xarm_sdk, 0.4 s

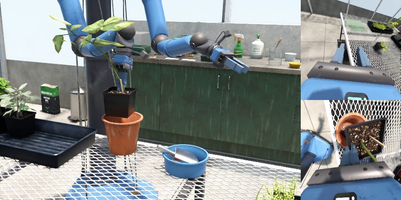R 553 -83 240, 22 -16 -96, 78 -56 28, 4. L 727 346 320, 83 39 -39, 47 -88 11, 40. Camera 1764 -465 553, -89 37 -27, 38 92 1
right.set_servo_cartesian([553.4, -83.4, 240.2, 164.0, -0.1, 54.2])
right.set_gripper_position(40)
left.set_servo_cartesian([726.5, 346.1, 320.5, 163.8, -65.8, 42.9])
left.set_gripper_position(358)

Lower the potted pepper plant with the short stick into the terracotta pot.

right.set_servo_cartesian([553.1, -77.0, 204.3, 163.7, 0.1, 54.6])
right.set_gripper_position(0)
left.set_servo_cartesian([726.2, 345.6, 321.0, 163.8, -65.9, 42.9])
